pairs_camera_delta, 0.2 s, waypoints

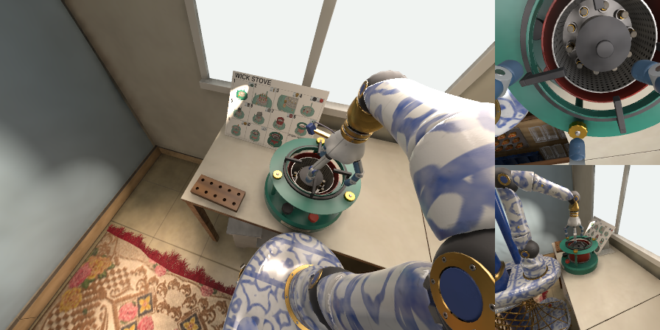R 229 17 536, -4 57 82, 90 -34 28, 108, tips 0 -62 146, 54 31 146, -54 30 146. Base. Camera 1514, -1 -56 -83

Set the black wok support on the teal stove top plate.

position x=+48 y=+4 z=-17 rotation rx=+0.2 ry=+0.3 rz=-0.2 grip=+1 thumb thumb_x=+0 thumb_y=+0 thumb_z=+0 index index_x=+1 index_y=+0 index_z=+0 middle middle_x=-1 middle_y=+0 middle_z=+0 | base forward=+0 left=+0 turn_left=+0.0
